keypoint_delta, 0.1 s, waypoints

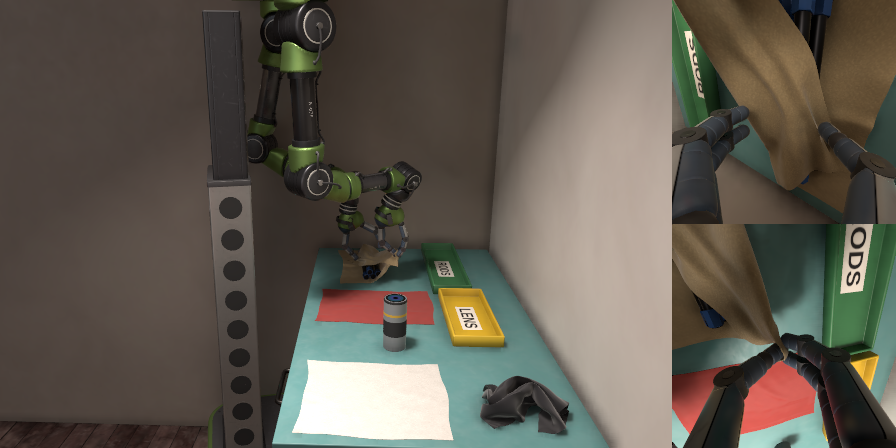R 185 585 1672, 22 97 0, 97 -22 -6, 0, tips 0 -7 146, 12 5 147, -12 4 148. L 102 635 1829, 49 87 -3, -87 49 5, 76, tips 0 47 146, 12 -46 147, -12 -46 147. Base. Camera 1491, 0 28 96, 100 1 0

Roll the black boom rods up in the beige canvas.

R499500500t500526485i500481490m500478488 L503495506495503501503499501t500500500i500501500m500500500 B500500500
